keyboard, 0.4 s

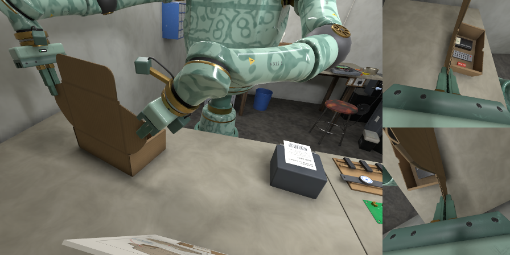R -378 227 522, 18 98 -11, -52 0 -85, 2. L -91 242 359, -59 76 28, 44 1 90, 2. Base. Camera 414, 3 53 85, 100 -6 0

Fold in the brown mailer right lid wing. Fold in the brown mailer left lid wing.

R> d9 r1 w11 e16 x2 L> d5 w17 q15 x2
